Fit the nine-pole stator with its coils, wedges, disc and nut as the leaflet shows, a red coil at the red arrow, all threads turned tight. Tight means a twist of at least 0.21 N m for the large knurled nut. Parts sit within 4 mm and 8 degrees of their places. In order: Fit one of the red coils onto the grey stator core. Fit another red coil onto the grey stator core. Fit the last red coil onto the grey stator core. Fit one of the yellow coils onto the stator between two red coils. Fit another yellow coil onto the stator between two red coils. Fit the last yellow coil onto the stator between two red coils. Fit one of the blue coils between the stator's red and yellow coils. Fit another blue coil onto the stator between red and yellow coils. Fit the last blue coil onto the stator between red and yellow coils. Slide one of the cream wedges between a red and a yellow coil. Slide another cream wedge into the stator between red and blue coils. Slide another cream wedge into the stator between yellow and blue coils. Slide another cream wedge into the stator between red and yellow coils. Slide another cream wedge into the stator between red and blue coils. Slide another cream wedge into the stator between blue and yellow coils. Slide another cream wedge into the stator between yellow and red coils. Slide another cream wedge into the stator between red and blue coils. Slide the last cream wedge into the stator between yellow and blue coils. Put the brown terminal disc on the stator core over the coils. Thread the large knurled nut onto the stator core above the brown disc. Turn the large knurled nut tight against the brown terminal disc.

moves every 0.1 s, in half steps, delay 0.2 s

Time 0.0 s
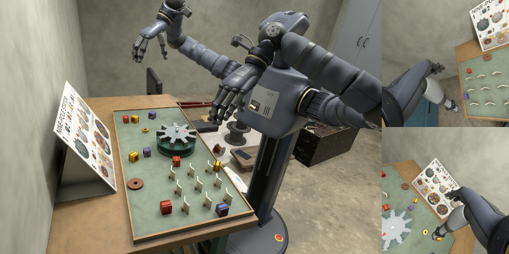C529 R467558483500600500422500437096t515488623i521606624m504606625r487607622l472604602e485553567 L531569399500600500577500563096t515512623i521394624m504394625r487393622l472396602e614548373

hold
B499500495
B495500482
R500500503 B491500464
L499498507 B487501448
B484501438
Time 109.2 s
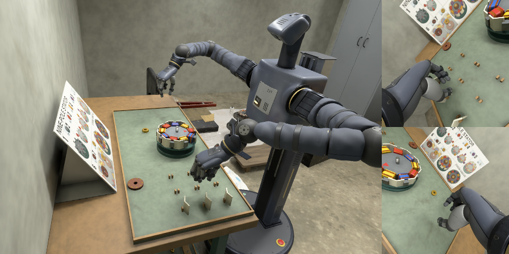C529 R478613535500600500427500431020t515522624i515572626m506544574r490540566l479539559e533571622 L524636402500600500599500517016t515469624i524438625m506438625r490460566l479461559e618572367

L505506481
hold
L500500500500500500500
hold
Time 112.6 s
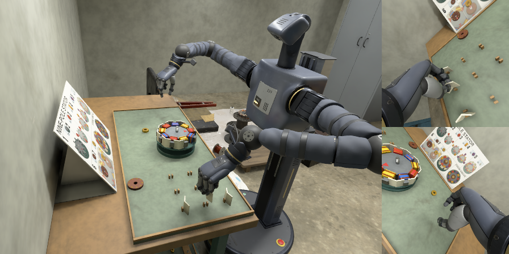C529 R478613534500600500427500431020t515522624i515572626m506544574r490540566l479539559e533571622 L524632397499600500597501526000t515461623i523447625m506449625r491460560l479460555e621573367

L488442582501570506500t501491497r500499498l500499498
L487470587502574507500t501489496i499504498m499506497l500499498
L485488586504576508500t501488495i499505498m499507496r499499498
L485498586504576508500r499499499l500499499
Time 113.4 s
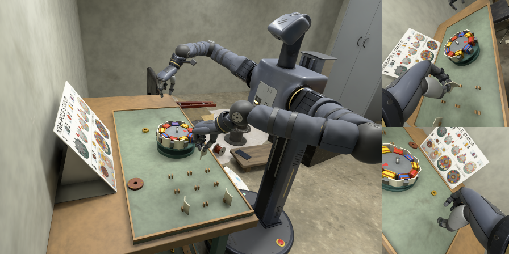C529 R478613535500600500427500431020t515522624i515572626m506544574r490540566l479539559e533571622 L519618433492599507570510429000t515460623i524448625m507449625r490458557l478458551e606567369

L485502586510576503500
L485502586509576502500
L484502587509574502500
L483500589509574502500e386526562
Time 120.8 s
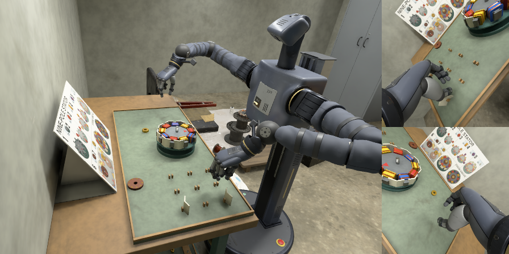C529 R478613535500600500427500431020t515522624i515572626m506544574r490540566l479539559e533572622 L540637408499600500599501511016t515469625i524438625m506438625r490460566l479461560e634580368

L505504478498482496500
hold
hold
hold
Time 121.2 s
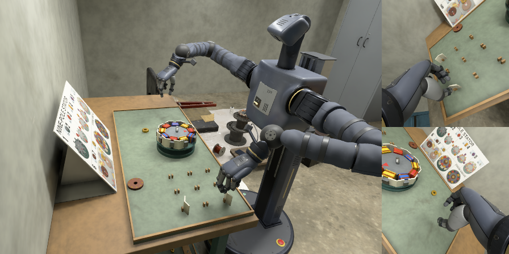C529 R478613535500600500427500431020t515522624i515572626m506544574r490540566l479539559e533572622 L542638401500600500594500534016t515469625i524438625m506438625r490460566l479461560e636581369

L502514501t500495500i500503501m500504500
L502528501500502500500m500505500
L500528500t500495500i500505500m500505500
L501520498t500495500i500507500m500505500
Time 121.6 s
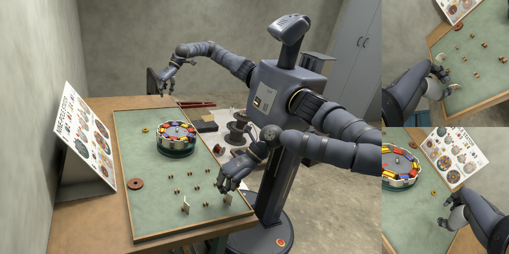C529 R478613535500600500427500431020t515522624i515572626m506544574r490540566l479539559e533572622 L542640401500600500594500534012t515467625i524439626m506440626r490460566l479461560e635581369

Lt500495500m500505500
L500502500t500495500i500506500m500506500
Lt500498499i500503499m500501499
Lt500493497i499504498m500502498r500500499l500500499
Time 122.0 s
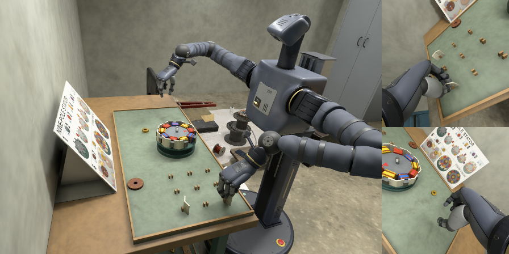C529 R478613534500600500427500431020t515522624i515572626m506544574r490540566l479539559e533572622 L543644401500600500594500533000t515461625i524446626m506446626r490460566l479461560e635581368

Lt501488495i498505497m500504497r500500497l501500497
L502498501t502486495i498506498m500506497
L502486501i498507498r500500497l501499497
L500468500499502502500m499506497r500500497l501499497
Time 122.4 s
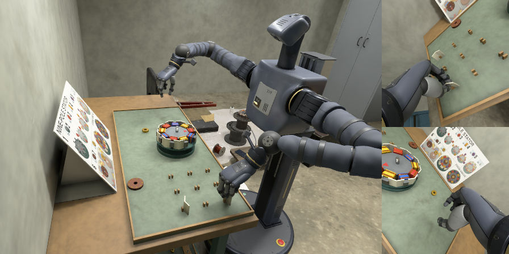C529 R478613534500600500427500431020t515522624i515572626m506544574r490540566l479539559e533572622 L542644401500600500594500533000t515459624i524447625m506447625r490460564l479461558e635581368

L497442507499510502500i498507497r500500497
L493420518500524500500r500500497l500500498
L488412534502546501500
L484418549500564503500r500499497l500500498
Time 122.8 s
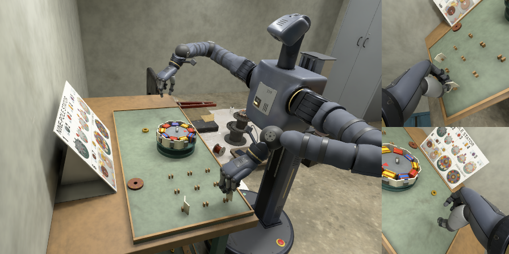C529 R478613534500600500427500431020t515522624i515572626m506544574r490540566l479539559e533572622 L542634402500600499596501528000t515459624i523448626m506447625r490460561l479460554e636580369

L479442558499576504500
L477468561502582504500e468478495
L477488561502584504500r499499499l500499499e455476495
L477498561503584505500e441474496
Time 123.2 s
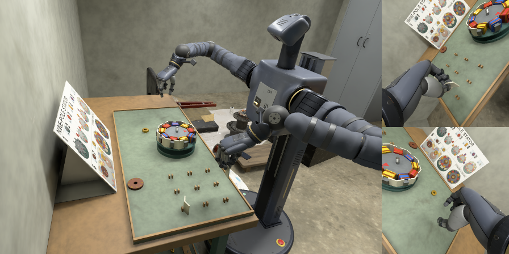C529 R478613535500600500427500431020t515522624i515572626m506544574r490540566l479539559e533572622 L539619413497600500598502479000t515459624i523447625m506447625r491459558l479460552e632577368

L478502562505582504500
L477502561505582504500r500499499l500499499
L475502562504584501500
L475502562504584501500
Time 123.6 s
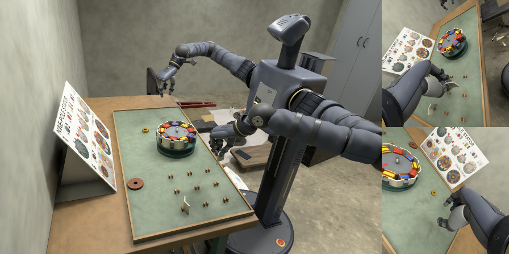C529 R478613534500600500427500431020t515522624i515572626m506544574r490540566l479539559e533572622 L534618426496600504567506426000t515459624i523447625m506447625r490459557l479459552e617572368

L475502562506584502500e387494519
L477502561506584502500e380496532
L477500561504582501500e377502542
L475500562504582498500e374506555
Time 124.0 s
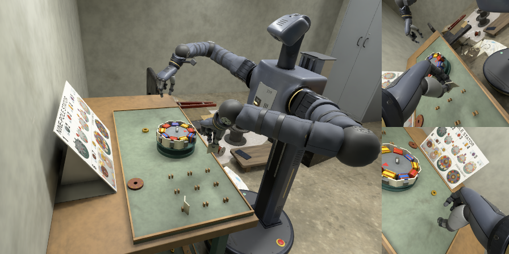C529 R478613534500600500427500431020t515522624i515572626m506544574r490540566l479539559e533572622 L529618440499600509511509401000t515459624i523447625m506447625r490458556l478458551e593570372

L475500562504584498500e375506569
L477502564504584498500e381508581
L476500565504582498500e390508592
L476500565503582497500e398506605
